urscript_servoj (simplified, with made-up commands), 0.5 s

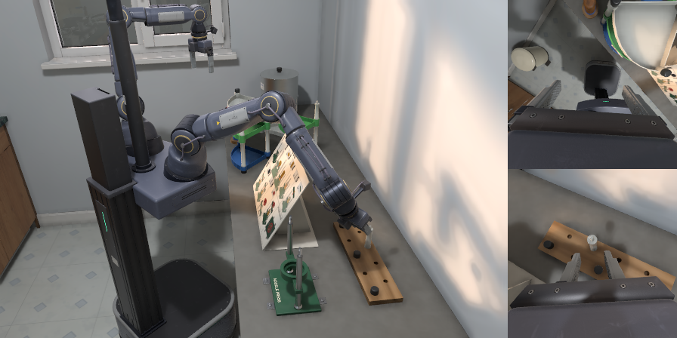R joints 62 48 -35 66 72 60 -113, 283 -756 121, 58 -8 -81, -14 -99 0, 42. L joints -22 13 0 87 -18 89 24, 415 162 444, 0 0 -100, 0 -100 0, 110. Torso joints 584. Base. Camera -685 -1272 936, 61 62 -49, 70 -71 -3
right: servoj([1.0792, 0.8415, -0.6112, 1.1581, 1.2515, 1.0427, -1.9638])
right: rq_move(159)
left: servoj([-0.3874, 0.2189, -0.0043, 1.5109, -0.3225, 1.5488, 0.4122])
left: rq_move(0)
set_torso([0.584])
set_base([0.000, 0.000, 0.0000])

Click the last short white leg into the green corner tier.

right: servoj([1.0741, 0.9327, -0.5790, 1.0866, 1.2752, 0.9895, -1.9458])
set_base([0.000, 0.000, 0.0003])
